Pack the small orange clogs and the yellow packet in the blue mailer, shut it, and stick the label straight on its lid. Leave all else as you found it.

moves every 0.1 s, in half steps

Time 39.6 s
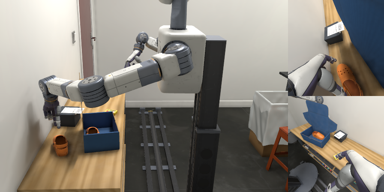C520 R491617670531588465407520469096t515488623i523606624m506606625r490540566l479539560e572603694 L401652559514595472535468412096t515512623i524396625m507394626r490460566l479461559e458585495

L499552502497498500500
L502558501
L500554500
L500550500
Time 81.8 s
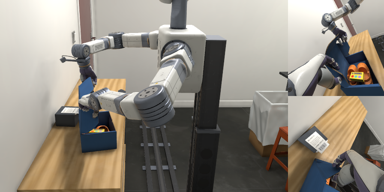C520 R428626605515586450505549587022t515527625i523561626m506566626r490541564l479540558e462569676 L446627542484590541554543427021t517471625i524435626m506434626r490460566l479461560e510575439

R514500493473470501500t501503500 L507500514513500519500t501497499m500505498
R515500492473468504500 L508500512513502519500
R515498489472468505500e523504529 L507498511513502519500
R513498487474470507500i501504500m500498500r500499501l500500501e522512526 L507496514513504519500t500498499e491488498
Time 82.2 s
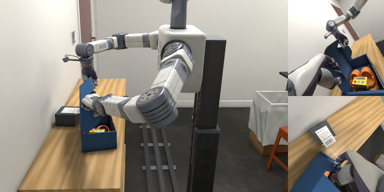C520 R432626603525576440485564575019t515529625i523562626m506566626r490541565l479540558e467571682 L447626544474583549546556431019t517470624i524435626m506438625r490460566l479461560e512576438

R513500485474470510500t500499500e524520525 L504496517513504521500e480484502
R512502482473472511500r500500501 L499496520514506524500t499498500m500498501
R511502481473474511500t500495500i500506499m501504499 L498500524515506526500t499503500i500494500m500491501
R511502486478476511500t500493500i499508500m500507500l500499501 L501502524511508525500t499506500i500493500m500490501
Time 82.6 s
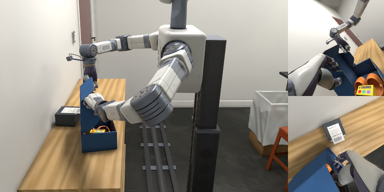C520 R434625600532566432467575558026t515526625i524569625m506567625r490540566l479540559e472575687 L447625549463572558533569436026t516473625i524432626m506433625r490460566l479461560e509574439

R509502495485480508500i499508499 L506506518505510525500t499506499
R505498507492488506500 L509504505499508523500t499505500
R499496514498494506500 L509500492495504519500
R494494516502496507500 L508496481490502518500t500502500
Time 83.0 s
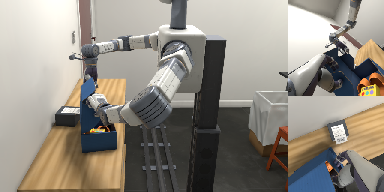C520 R435625601534565432459575551037t515522625i523576625m506572626r490540566l479539560e475576690 L448625549455567559519572433036t515480624i524428626m506428626r490460566l479461560e508576440

R493494515504496508500t500493500i500505500m500507500 L506494477489502517500t500507500i500494500m500494500
R493494512505492509500i500504501m500507500 L503494474488502518500t500508500m500493500
R491494511508486512500i500502501m500507499 L501496477489502519500i500495500
R489494514511484515500 L498498477488502521500t501504500
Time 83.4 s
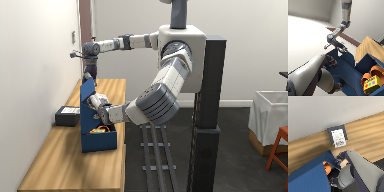C520 R433624604534571438450569551049t515516625i523580625m506580625r490540566l479539560e476574691 L449624544447565554509568427051t514487624i524422626m506422626r490460566l479461560e512573438

R486494514513484513500t500494500i500503500m501507499 L497498479486502520500t501506500i500494500m500495500
R481494513511490515500i501504500m500505500 L494496479485502521500t501506500
R475492511508496512500m500502501 L491496480486502523500t500502500
R474494510505502509500i500501500 L488496480486502523500t500498500
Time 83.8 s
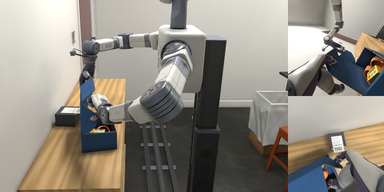C520 R429623607531578445441561553058t515510625i524583626m506584625r490540566l479539560e475573691 L447623540438561549498561421060t515492624i524417626m506417626r490460566l479461560e515571437

R475496508504506508500m500499500 L486498483488502518500m500499500
R485498503 L490500490
L495502496497500503500
L500500500
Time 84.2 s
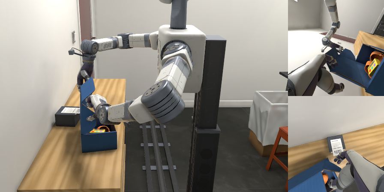C520 R426622607527579445440558555058t515510625i524583625m506584625r490540566l479539560e474572690 L445623538434559546493557418058t515490624i524417626m506417626r490460566l479461560e516570436

hold
hold
R502484510501504498500t500503500i500499500m500499500 L510484498508500499500t500497500i500501500m500502500
R503466518501510496500t500510500i500495500m500495500r500500499l500501498 L519468495518502497500t500490499i500504499m500505499r500499498l500500498
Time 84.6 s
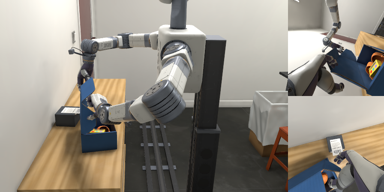C520 R426620609527579445442559556056t515511625i523583625m506583625r490540566l479539560e474572690 L446621538434558549494560420056t515489624i524417626m506418626r490460566l479461560e517570436

R505448525504514493500t500504500i500498500m500498500r499500500l500500499 L525456492526502493500t500496500i500502500m500502500r500499500l501500500
R509446523503516490500t500506500i500497500m500497500l500500499 L526454490530502489500t500494500i500503500m500503500r500500499l501500500
R514458517502518488500t500500499i500500499m500500499 L522458492532502483500t500499500i500501500m500501500r500500501
R515476510499518486500t500496500i500502500m500502500l501500501 L517470496531502479500t500503500i500498500m500498500
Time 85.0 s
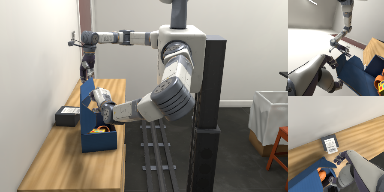C520 R429611613525578443453561563048t515517624i523580625m506580625r490540566l478539559e475568692 L451612537440552561499575434047t515482624i524421625m506421625r490460566l479461559e523567435

R509496505498518483500t500492500i500504500m500504500r500500501 L502486494528502476500t500508500i500496500m500495500
R496508505497522482500e495498496 L489502491525500474500i500496500
R488518505497526479500i500502500 L475514487523498469500
R481522507497530479500 L466520482521496468500
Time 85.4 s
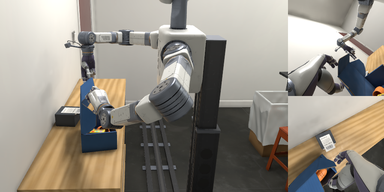C520 R428613613526573437472568568059t515510624i524583625m506584625r490540566l479539560e475567692 L449613535450552570515584448059t515490624i524416625m506416625r490460566l479461559e522568435

R479524506497530479500 L466522482518496468500
R481522505495528481500 L470520486520496470500e475504505
R484518500497526482500 L476518491520498470500
R486516499497524482500 L478514495521500471500
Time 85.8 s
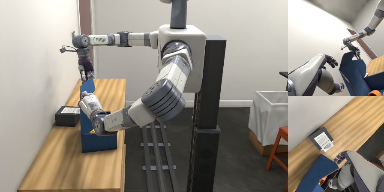C520 R424616614522568431496572569059t515510624i524584625m506584625r490540566l479539560e473570689 L444617532460551576534585461059t515490624i524416625m506416625r490460566l479461559e517569436

R488516495497522482500 L480514496521500471500
R488516493497522482500 L480516496523500469500
R489514491498524483500 L480516496521500468500
R489514491498522483500 L481514497521500471500
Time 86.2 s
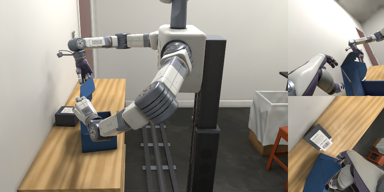C520 R421619612519564426516572567059t515510624i524584625m506584625r490540566l479539560e470572686 L440620532471546584552581473059t515490624i524416625m506416625r490460566l479461559e512572438

R492514488497518485500 L484512500519500474500
R492512488499514486500 L487512500516500477500
R495508491499510492500 L492508501510500485500
hold
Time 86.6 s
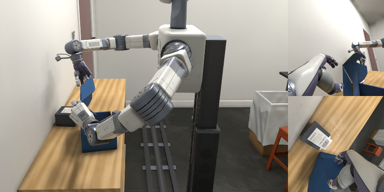C520 R420622610518562424528571564059t515510624i524584625m506584625r490540566l479539560e468574683 L438621532477541588563575481059t515490624i524416625m506416625r490460566l479461559e509574439

hold
hold
hold
R499504494499504494500 L499504504506502492500
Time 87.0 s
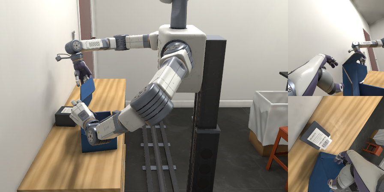C520 R420621610517562424528571564059t515510624i524584625m506584625r490540566l479539560e468574683 L438621532477541588563575481059t515490624i524416625m506416625r490460566l479461559e509574439

R500510487499508489500 L500508510514504483500
R505514481498510483500 L500512516519506474500e475510511
R507516479498512480500 L500514518521506471500e471508513
R512514482498514477500 L501514521523504469500
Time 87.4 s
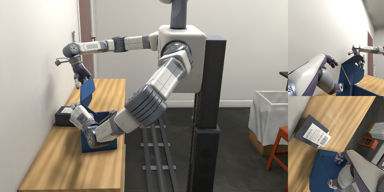C520 R421624606519559421541568561059t515510624i524584625m506584625r490540566l479539560e466576680 L438623536487532594575565488059t515490624i524416625m506416625r490460566l479461559e504575441

R515512482498512477500 L501514524523506469500
R519508477498506480500 L501512530520508475500
R520504470498500483500 L500508534515510482500
R519504464499494489500 L498506537510512490500
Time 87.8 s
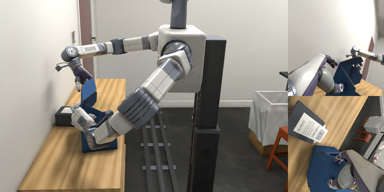C520 R425625601524555420552562559059t515510624i524584625m506585625r490540566l479539560e465578677 L439625542497521598584553491060t515491624i524416625m506416625r490460566l479461559e499579444

R518506466498490493500 L499504536504514501500t500500501
R523508478493488499500m500499501 L511508530501516514500t500499501
R529512496485486503500 L523512519501516524500
R538516508479482506500 L533516514502516533500
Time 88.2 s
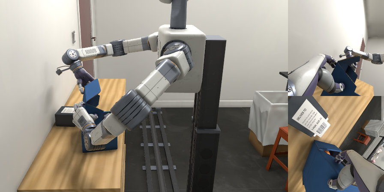C520 R430627598531550419546566559060t515510624i524584625m507585626r490540566l479539560e465581675 L442627547506520598576562483059t515490625i524416625m506416625r490460566l479461559e494582448

R541520510478480508500e527516533 L537518512500516534500
R539524509481480510500e524510530 L535522511500516534500
R535526508484480510500 L532526508500516534500e479516519
R532528508487478510500 L529528509497518532500t500498499i500502500m500502500
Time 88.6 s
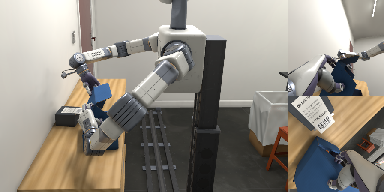C520 R438631600540542419533576556060t515509624i524584625m507584626r490540566l479539560e470583682 L449631549512522597557579475060t516490625i524414625m506416625r490460566l479461559e490586451

R528526507491478511500m500499499 L528526507495518527500t500493499i500505500m500504499r500500498l500500499
R525524508505478509500 L530524507491520514500r500500497l500500497
R522518508518480510500 L535520505487522497500t500495500m500502500
R522518508523480506500 L537520502485522487500t500494500i499507500m500503500r500500497l500500497
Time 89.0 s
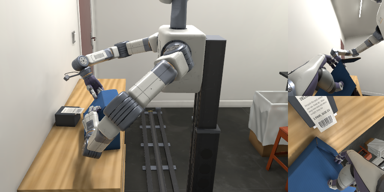C520 R443636602549549428519575564060t515509624i524584625m506584625r490540566l479539560e471584682 L456636550524529592547580462053t516485624i524416625m506420625r490460563l479461556e487586453

R524524509524482502500 L538522498486522483500t500496500r500500497
R524530509521486499500 L540524499487518484500t499506500i500501500m500496501r500500502l500500503
R519528508517490498500 L533522501490516487500i500498500m500494501r500501503l500499503
R506510505509496502500t500503500 L512506502495510491500e503504500
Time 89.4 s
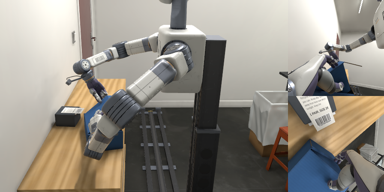C520 R448642604555558440513566574062t514507624i524584625m506584625r490540566l479539560e468584680 L464641549539533586550571450057t515489624i523417625m506416626r490460564l478460558e486584454

R490488500503500505500 L486484499499502494500t500503500m500497500r500500502l500500502
R471466494500504510500t501504500 L461468494503496497500m500499500l500501501
R459454490497508513500t501504500 L446460489504492498500m500501500
R446452489493514515500 L437458485503488500500l501500500
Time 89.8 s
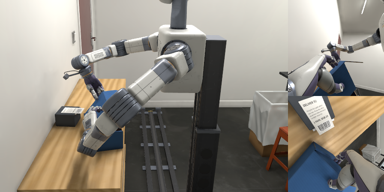C520 R442635603548561437511567573058t515511624i524584625m506584625r490540566l479539560e467581679 L455634548537531588553571453060t515490624i523416625m506415626r490460566l478461559e486583453

R442458491490518512500t500501500 L436460480504484501500
R447464492490520510500t500499500 L443464481504486501500
R457472493492518509500 L453472485504488501500
R474482497495510506500 L471484491503492500500
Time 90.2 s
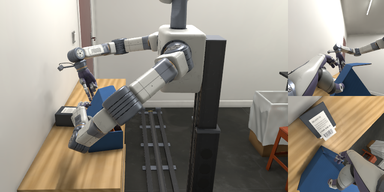C520 R431628601535560428514572567058t515511624i524584625m506584625r490540566l479539560e467579679 L444628545528529592556572460060t515490624i523416625m506416626r490460566l479461559e487580452

R490494500t500499500 L490494497
hold
hold
hold
R496502499500498503500t500512500i500488500m500488500 L503494503499506507500i500501500m500501500
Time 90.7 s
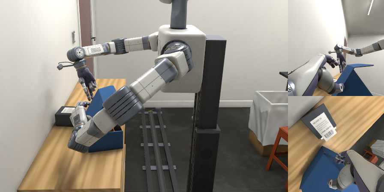C520 R430628601535560428515573567059t515510624i524584625m506584625r490540566l479539560e467579679 L444627545528528592557572461060t515490624i523416625m506416626r490460566l479461559e487580452

R493502499502494507500 L508484506497512516500
R490504497504492508500t500511500i500488500m500488500 L510476510496516523500
R488504495505490509500t500510500i500490500m500490500 L512472510495518525500e482472506
R485506493505490509500t500508500i500495500m500496500 L512470510494522526500e482470506
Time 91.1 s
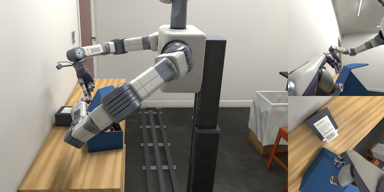C520 R429629601535563431508572569031t515523624i524569626m506569625r490540566l479539560e465578678 L446623546532534588542578454059t515490624i523417625m506417626r490460566l479461559e485577452

R485506493505488512500t500503500i500495500m500496500 L514470509493524530500e485472506
R484508492505488512500i500499500m500499500 L516472508493524530500e484472507
R483508489505488512500t500505498i500496499m500496499r500500499l500500499 L515474507493524530500e482470509
R485510487504488511500t500501500i500499500m499500500l500501500 L515478507491524529500
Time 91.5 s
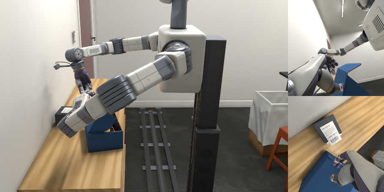C520 R425630599536568436496570572022t515528624i524565625m506565625r490540566l479539560e463577675 L449618547538546580517582445059t515490624i523417625m506417626r490460566l479461559e482571454

R486510486504486511500t500506498i500496499m500498499l500500499 L513480506491524529500
R486510483504486511500t501511497i499494498m500495498r500500497l500500497 L515482504491524529500
R485510480505486512500t500498500i500501500m500501500r500500501l500500501 L515482504490526528500
R488512477505484509500t499495502m500502501r500500501l500500501 L512484505489526529500
